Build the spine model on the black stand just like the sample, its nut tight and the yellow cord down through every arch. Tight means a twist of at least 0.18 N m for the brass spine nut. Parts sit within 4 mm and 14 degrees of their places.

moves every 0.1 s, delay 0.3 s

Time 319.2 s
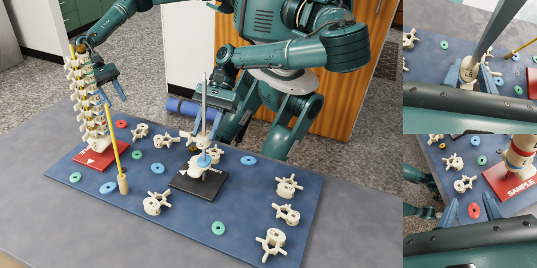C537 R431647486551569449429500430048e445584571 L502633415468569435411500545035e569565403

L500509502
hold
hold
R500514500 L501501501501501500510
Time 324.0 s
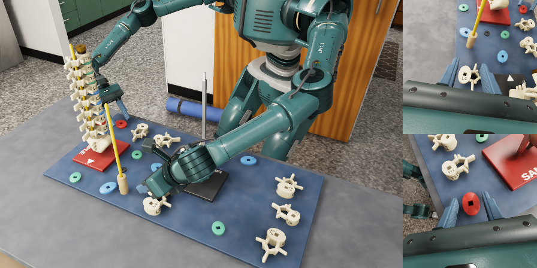C537 R431669486551569449429500430048e448597565 L467645393442569543559500581043e561589407

hold
hold
R500502500500500501478
hold
hold
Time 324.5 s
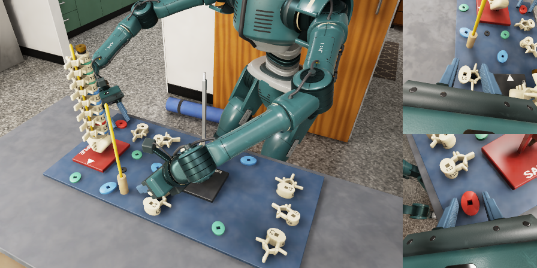C537 R431670486551569448429500430048e448598564 L467645393442569543559500581043e561589407

hold
hold
hold
R500494501
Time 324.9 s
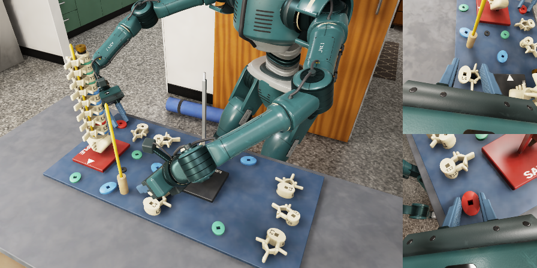C537 R431670486551569448429500430034e448598565 L467645393442569543559500581043e561589407

R500480500501500500490
R505465499500503500500
R515457497500508500500
R521454495500513500500e495466537
R524454493500516499500e498465533
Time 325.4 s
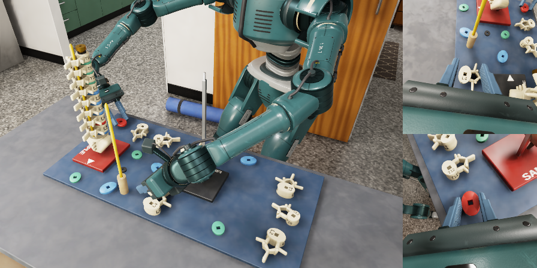C537 R431664486550570448428500430034e446593569 L467645393442569543559500581043e561589407

R525457493500518499500e501468529
R524461493500519500500e503468523 Le499499500
R523465491500518500500e503464513
R522469489500518499500
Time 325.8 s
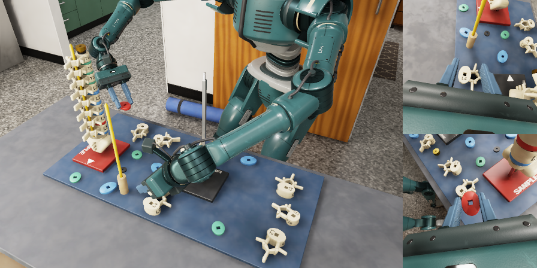C537 R439647484540570441417500444034e445581581 L467645393442569543559500581043e561589407

R521471488500519499500 L500500500
R521474487500518500500
R519478488500515500500
R512485491500510499500
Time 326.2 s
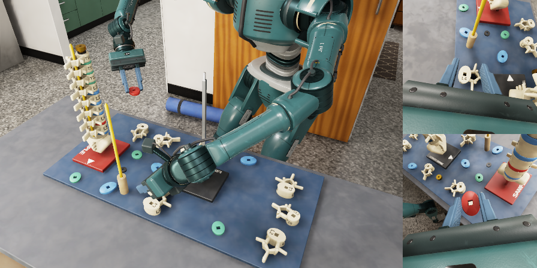C537 R450630480519570431404500473034e447560587 L467645393442569543559500581043e561589407

R507492495500506499500e515463476
R506495497500505499500e511477484
R505494496500505500500e506489492
R505494495500505500500e500500499
